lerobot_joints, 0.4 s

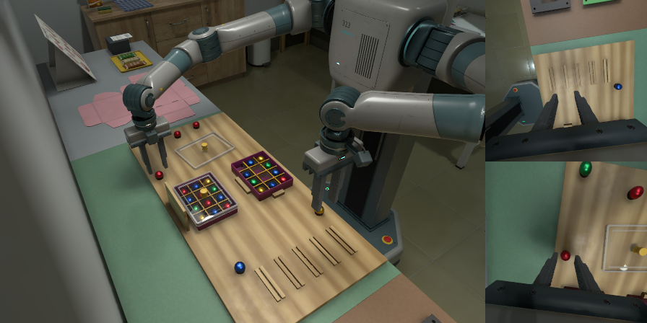R joints 80 20 -85 54 -98 86 -56, 776 -188 62, -1 0 -100, -100 0 1, 42. L joints 110 57 -113 121 -84 79 -28, 511 308 182, 0 0 -100, 100 0 0, 41. Torso joints 691. Base. Camera 965 698 791, -39 -66 -64, -85 53 -3
{"right_j1.pos": 79.8, "right_j2.pos": 19.6, "right_j3.pos": -85.3, "right_j4.pos": 54.3, "right_j5.pos": -98.4, "right_j6.pos": 85.6, "right_j7.pos": -55.5, "right_grip.pos": 33, "left_j1.pos": 109.7, "left_j2.pos": 57.0, "left_j3.pos": -112.7, "left_j4.pos": 121.2, "left_j5.pos": -84.4, "left_j6.pos": 79.4, "left_j7.pos": -28.3, "left_grip.pos": 32, "t1.pos": 691.3, "forward.pos": 0.0, "left.pos": 0.0, "turn_left.pos": 0.0}

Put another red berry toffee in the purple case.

{"right_j1.pos": 79.4, "right_j2.pos": 19.5, "right_j3.pos": -85.5, "right_j4.pos": 54.3, "right_j5.pos": -98.9, "right_j6.pos": 85.0, "right_j7.pos": -55.4, "right_grip.pos": 33, "left_j1.pos": 109.7, "left_j2.pos": 57.0, "left_j3.pos": -112.7, "left_j4.pos": 121.1, "left_j5.pos": -84.3, "left_j6.pos": 79.4, "left_j7.pos": -28.3, "left_grip.pos": 32, "t1.pos": 691.2, "forward.pos": 0.2, "left.pos": 0.0, "turn_left.pos": 0.0}
